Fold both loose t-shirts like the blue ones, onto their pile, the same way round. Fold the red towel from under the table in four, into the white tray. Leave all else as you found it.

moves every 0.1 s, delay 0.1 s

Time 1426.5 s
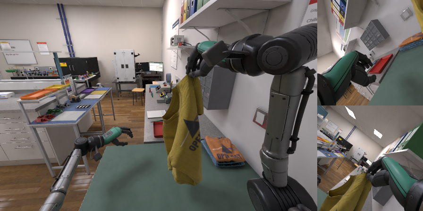C523 R528513347477570567477429566000t516548621i522559625m504557623r488554622l473556609e572576298 L461608393551571549448571451030t515476624i521431625m504430625r488430621l473428609e437589279 E495522

hold
hold
hold
hold
hold
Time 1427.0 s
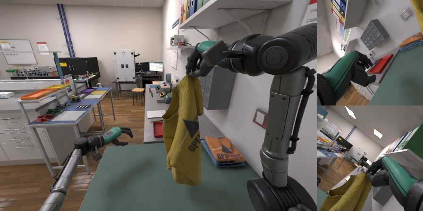C523 R528513347477570567477429566000t516548621i522559625m504557623r488554622l473556609e572576298 L461608393551571549448571451030t515476624i521431625m504430625r488430621l473428609e437589279 E495522

hold
hold
hold
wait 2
Le493499499
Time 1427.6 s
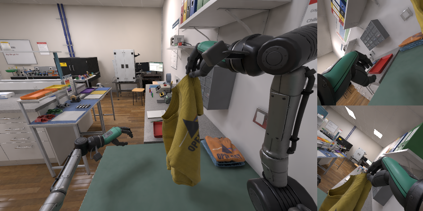C523 R528513347477570567477429566000t516548621i522559625m504557623r488554622l473556609e572576298 L461608393551571549448571451030t515476624i521431625m504430625r488430621l473428609e437589279 E495522

Le485498498
Le481496498
Le480495498
Le481494499
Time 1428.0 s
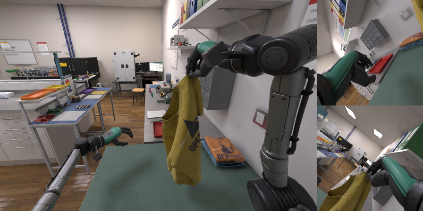C523 R528513347477570567477429566000t516548621i522559625m504557623r488554622l473556609e572576297 L461608393551571549448570451030t515476624i521431625m504430625r488430621l473428609e431588278 E495522

L501500499e482493499
Le483492500
Le484491501
Le486490502
